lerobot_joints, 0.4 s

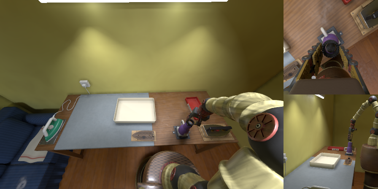R joints 27 -13 33 120 0 32 0, 391 -185 262, 12 -6 -99, -45 -89 0, 48. Torso joints 281. Base. Camera 52 194 969, 64 3 -76, 5 -100 0
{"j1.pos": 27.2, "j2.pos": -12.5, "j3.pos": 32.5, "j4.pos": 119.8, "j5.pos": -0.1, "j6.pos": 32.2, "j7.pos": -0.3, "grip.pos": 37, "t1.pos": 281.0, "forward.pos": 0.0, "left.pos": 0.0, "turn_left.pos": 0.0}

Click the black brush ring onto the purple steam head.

{"j1.pos": 27.2, "j2.pos": -12.5, "j3.pos": 32.7, "j4.pos": 120.0, "j5.pos": -0.1, "j6.pos": 31.8, "j7.pos": -0.2, "grip.pos": 29, "t1.pos": 281.0, "forward.pos": 0.0, "left.pos": -0.2, "turn_left.pos": 0.0}
